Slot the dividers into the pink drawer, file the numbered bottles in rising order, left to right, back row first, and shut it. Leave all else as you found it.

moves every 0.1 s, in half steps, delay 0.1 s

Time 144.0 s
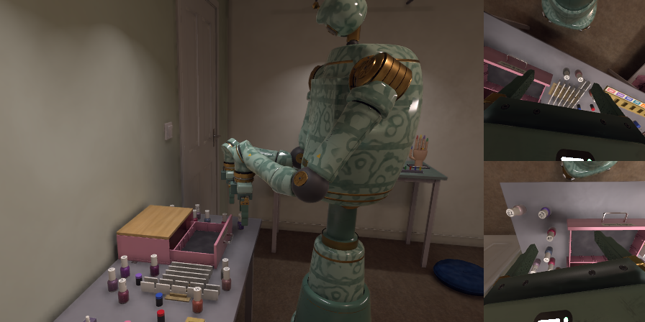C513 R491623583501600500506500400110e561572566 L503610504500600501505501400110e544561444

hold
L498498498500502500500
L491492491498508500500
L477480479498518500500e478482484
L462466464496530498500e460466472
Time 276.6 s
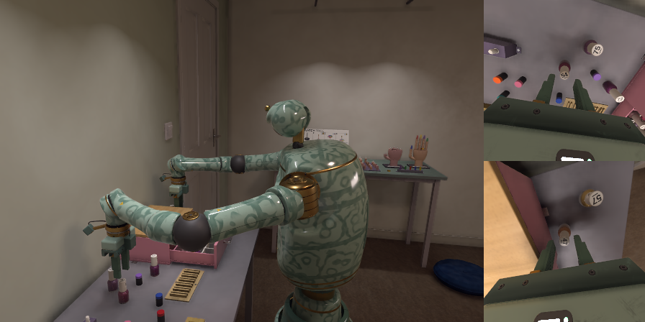C513 R430649602500600500517500599037e499595623 L411640467500600500518500598036e472586427

R502528500
R500514500
R500504500
hold
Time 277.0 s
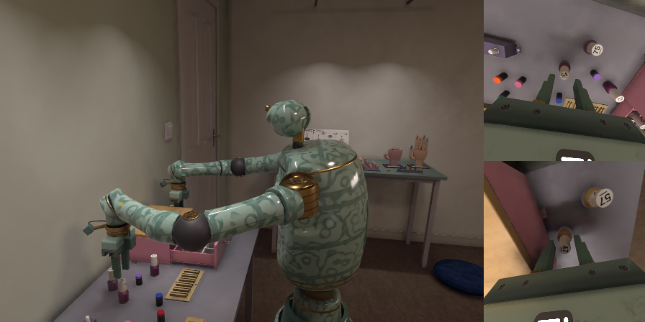C513 R430653602500600500517500599037e499597622 L411640467500600500518500598036e472586427

hold
R502498500500500500463
hold
hold
hold
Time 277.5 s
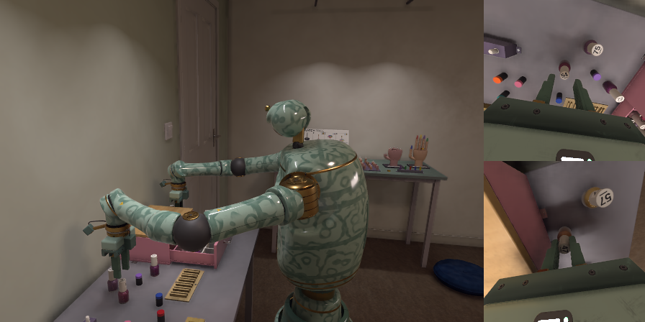C513 R430653602500600500517500599020e499597622 L411640467500600500518500598036e472586427

R500496500
R500482500
R502462500
R502434500
R502414500
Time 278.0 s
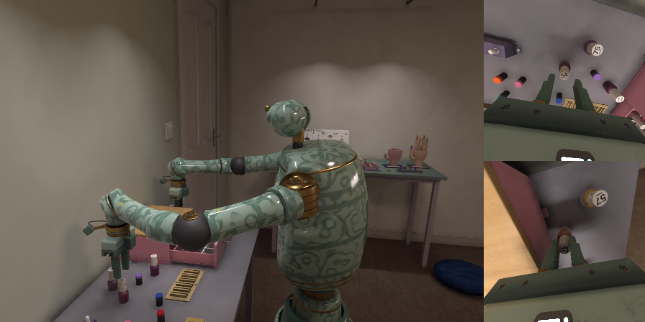C513 R430646602500600500517500599020e499594623 L411640467500600500518500598036e472586427

R504398498
R507390493
R515396488
R522410479
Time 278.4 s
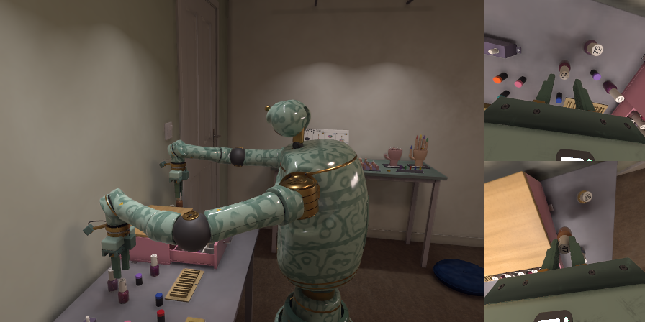C513 R431624600500600500517500599020e498582625 L411640467500600500518500598036e472586427

R533440470
R543470457
R557492441
R568500427
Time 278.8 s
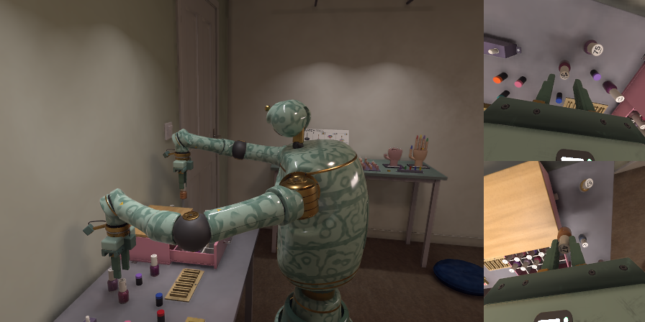C513 R439616592499600500517500599020e500577628 L411640467500600500518500598036e472586427

R577504418
R577508418
R573514423
R568522427
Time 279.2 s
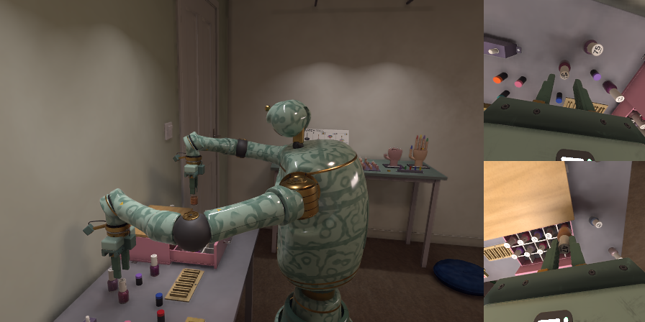C513 R454617576499600500517500599020e501575629 L411640467500600500518500598036e472586427

R561532434
R554544443
R539554459
R527560473
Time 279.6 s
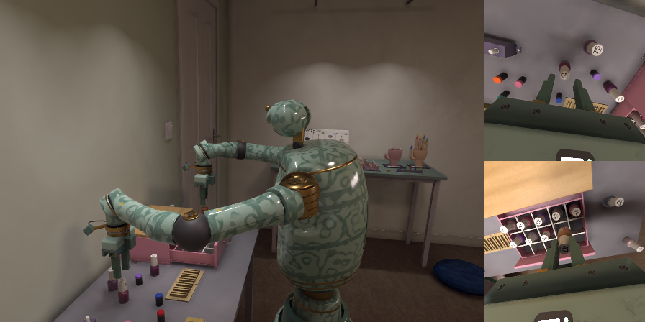C513 R465626564499600500517500599020e499579627 L411640467500600500518500598036e472586427

R514554484
R505538493
R502520500
R502506500500500500500
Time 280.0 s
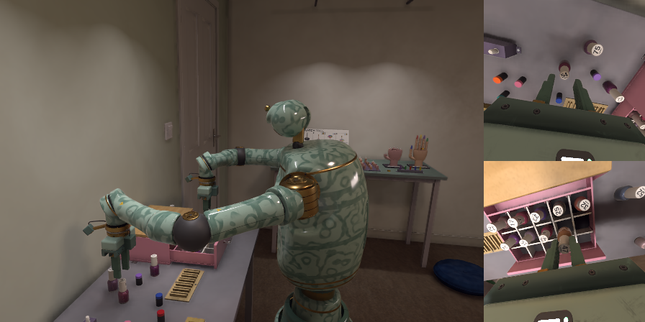C513 R466634562500600500517500599020e499585626 L411640467500600500518500598036e472586427

hold
hold
hold
R502514502
R504530502
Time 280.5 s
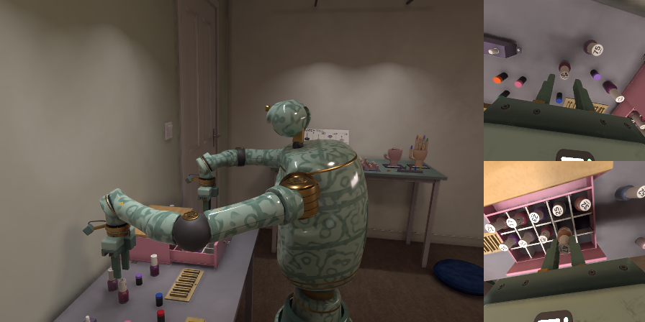C513 R466635562500600500517500599020e500586626 L411640467500600500518500598036e472586427

R504548500
R502554500
R502548500
R500534500
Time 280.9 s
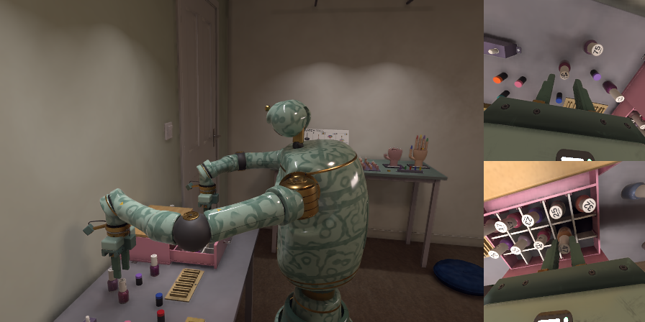C513 R467645562500600500517500599020e501593626 L411640467500600500518500598036e472586427

R500522500
R500514500
R502506500
hold
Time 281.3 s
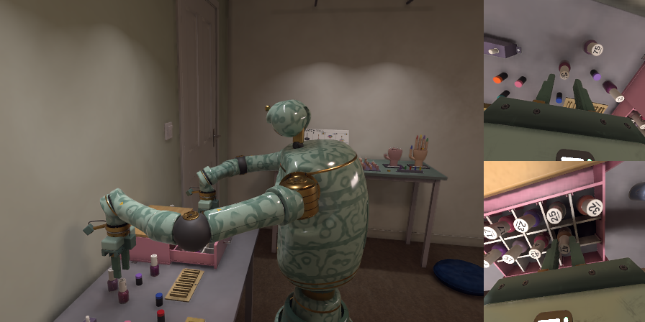C513 R467649562500600500517500599020e501595626 L412640467500600500518500598036e472586427

hold
R502506502502500500511
R502504502
hold
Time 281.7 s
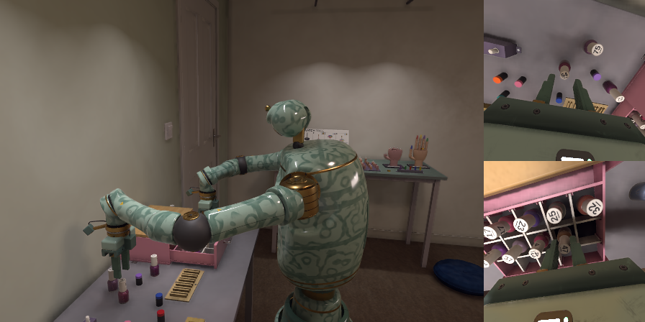C513 R467649562500600500517500599031e501596626 L411640467500600500518500598036e472586427

R502494500
hold
R500492500
R500480500
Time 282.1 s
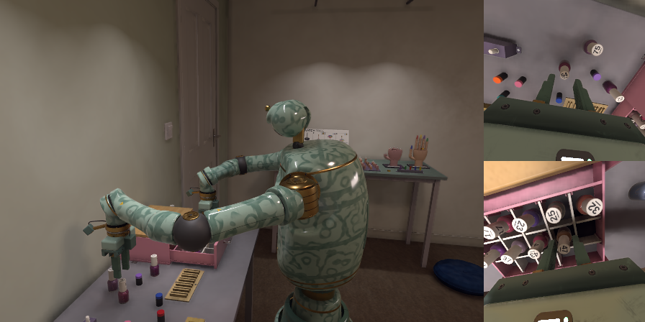C513 R467649562500600500517500599031e501595626 L411640467500600500518500598036e472586427

R500466500
R501452508
R499446522500500500503
R494454553
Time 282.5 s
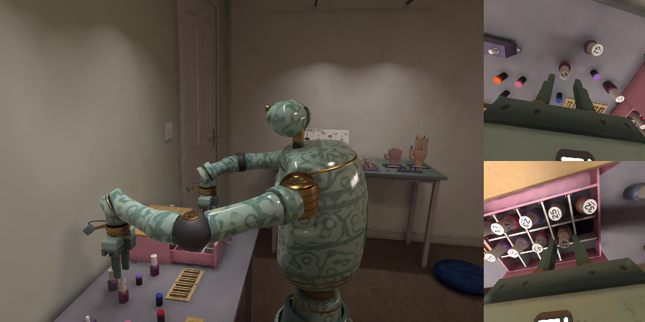C513 R467641563499600500517500599031e501589628 L411640467500600500518500598036e472586427

R492468584
R490482602
R488492606
R490500604
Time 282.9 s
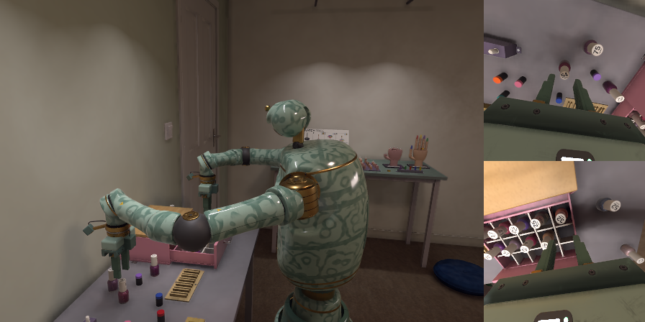C513 R465635581500600500517500599034e511586639 L411640467500600500518500598036e472586427

R490504598500498500503
R491512590
R493520575
R496524547
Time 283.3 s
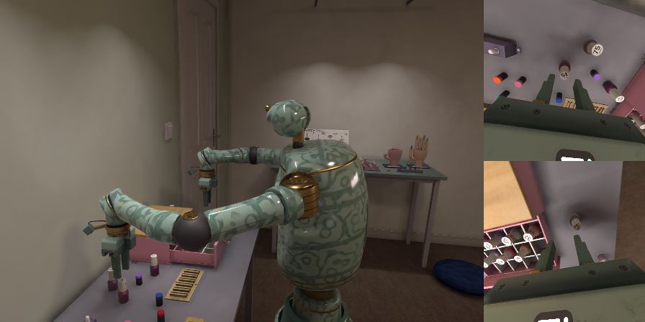C513 R463637601500600500516500599037e520588646 L411640467500600500518500598036e472586427

R498526520
R499516506
hold
hold
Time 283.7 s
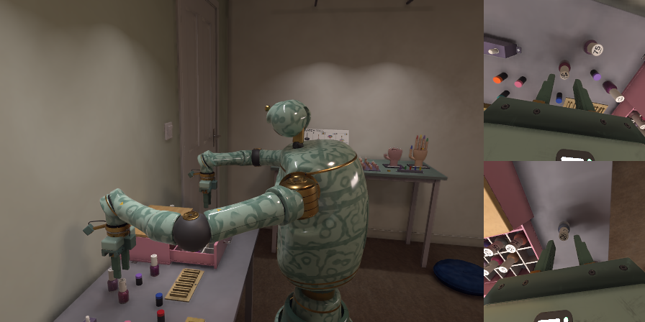C513 R462641605500600500516500599037e522590647 L411640467500600500518500598036e472586427

hold
hold
R500512498
R500526498
R500540498
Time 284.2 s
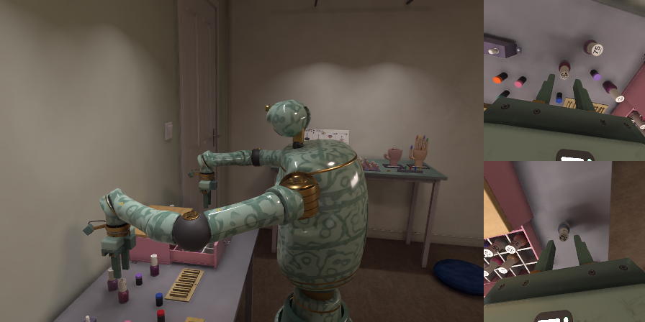C513 R462643605500600500516500599037e522592646 L411640467500600500518500598036e472586427

R500544500
R502538500
R502526500
R502514498
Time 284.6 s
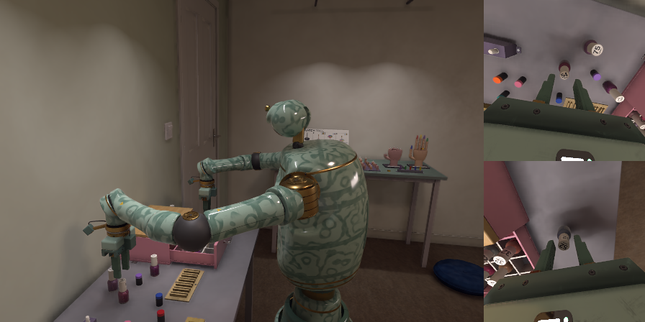C513 R462651605500600500516500599037e522596646 L411640467500600500518500598036e472586427

hold
hold
R500500500500502500463
hold
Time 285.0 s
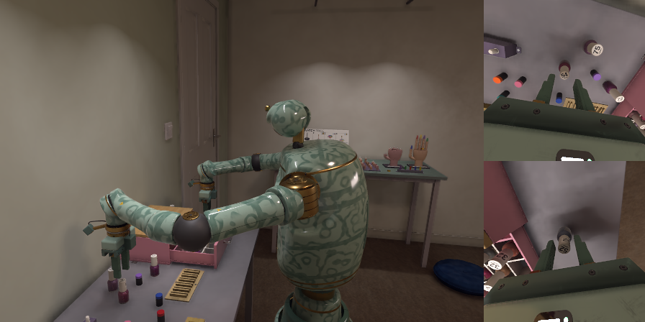C513 R462653605500600500516500599037e522597645 L411640467500600500518500598036e472586427

R500500500500500500500
hold
R502496500
R502480500
R502460500
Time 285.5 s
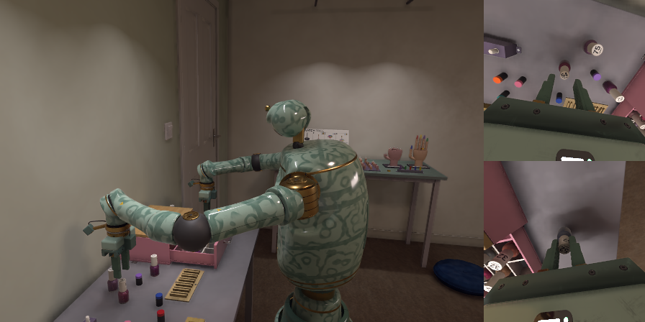C513 R462652605500600500516500599020e522596646 L411640467500600500518500598036e472586427

R502434498
R505414489
R510412463
R516422434
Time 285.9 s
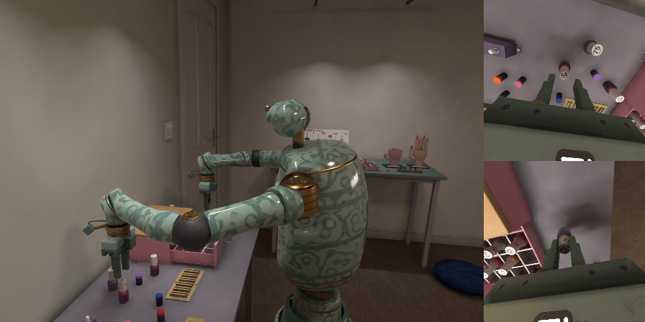C513 R462638603500600500517500599020e520588646 L411640467500600500518500598036e472586427

R523446409
R526474398
R524500400
R520516413
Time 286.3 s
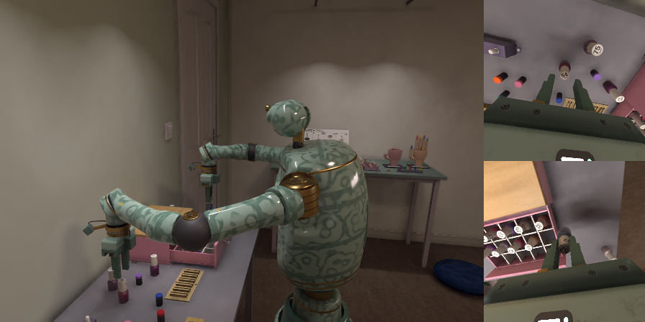C513 R467629584500600500516500599020e511582639 L411640467500600500518500598036e472586427

R514528446
R507528477
R503518496
R502506500
